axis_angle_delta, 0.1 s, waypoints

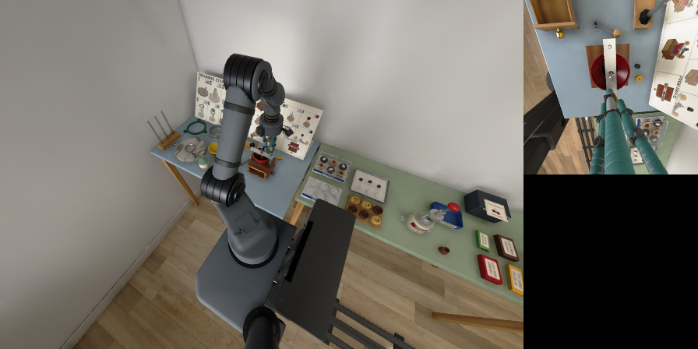R 223 -434 188, -1 1 -100, 64 -77 -1, 23. Camera -25 105 846, 27 -49 -83, -88 -48 0

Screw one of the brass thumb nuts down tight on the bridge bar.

position: 0.3 -0.3 -0.3; rotation: -0.29 -0.84 0.45 0.7; gripper: 1.4
